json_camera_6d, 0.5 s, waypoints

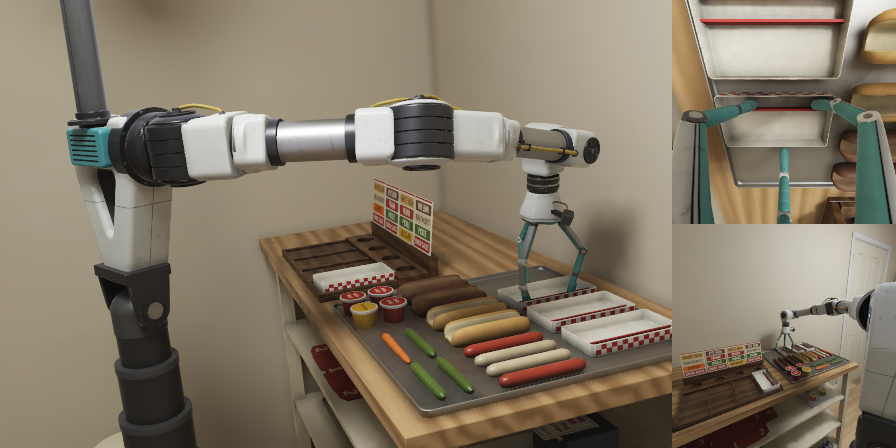R 408 128 1359, 7 95 30, -97 0 25, 96, tips 0 -54 200, 47 27 200, -48 28 200. Base. Camera 504, -10 -97 -23
{"arm": {"position": [0.408, 0.128, 1.359], "rotation": [-0.244, 0.309, -0.919, -0.967, -0.005, 0.255], "gripper": 0.096, "thumb": [0.000, -0.054, 0.200], "index": [0.047, 0.027, 0.200], "middle": [-0.048, 0.028, 0.200]}, "base": [0.000, 0.000, 0.000]}

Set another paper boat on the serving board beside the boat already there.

{"arm": {"position": [0.409, 0.134, 1.361], "rotation": [-0.243, 0.310, -0.919, -0.967, -0.003, 0.255], "gripper": 0.097, "thumb": [0.000, -0.055, 0.200], "index": [0.047, 0.027, 0.200], "middle": [-0.047, 0.028, 0.200]}, "base": [0.000, 0.000, 0.000]}
